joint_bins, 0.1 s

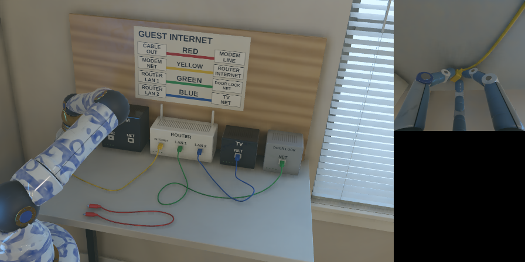R joints 31 65 65 91 -56 51 -95, 594 149 17, 10 28 -95, -77 62 10, 17, tips 0 -18 146, 12 8 147, -15 9 146. Torso joints 504. Base. Camera -616 -497 848, 87 12 -47, 16 -99 4

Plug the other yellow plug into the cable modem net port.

128 127 129 128 129 129 128 16 128 132 127 124 126 125 133 125 126 128 128 128 128
